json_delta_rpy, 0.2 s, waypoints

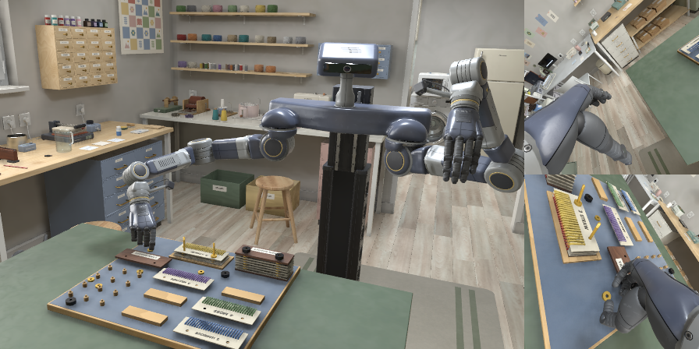R 438 -496 852, -1 0 -100, 73 69 0, 14, tips 18 27 107, 17 67 108, 6 43 74, -10 40 66, -22 40 59. L 443 322 1212, 0 0 -100, -100 0 0, 96, tips 15 12 123, 21 -106 124, 4 -106 125, -13 -107 122, -28 -104 102. Base. Camera 1509 271 1482, -90 -34 -29, -36 93 3

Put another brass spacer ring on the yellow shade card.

{"right": {"position": {"x": -0.8, "y": 0.9, "z": -11.6}, "rotation": {"roll": 0.0, "pitch": -0.1, "yaw": 0.0}, "grip": 0.13, "thumb": {"thumb_x": 0.0, "thumb_y": 0.1, "thumb_z": 0.0}, "index": {"index_x": 0.2, "index_y": 0.0, "index_z": 0.0}, "middle": {"middle_x": 0.0, "middle_y": 0.2, "middle_z": -0.5}, "ring": {"ring_x": 0.0, "ring_y": -0.1, "ring_z": 0.0}, "little": {"little_x": 0.2, "little_y": 0.0, "little_z": 0.0}}, "left": {"position": {"x": -0.2, "y": 0.2, "z": 0.0}, "rotation": {"roll": -0.1, "pitch": 0.0, "yaw": 0.0}}, "base": {"forward": 0.6, "left": 0.6, "turn_left": 0.0}}
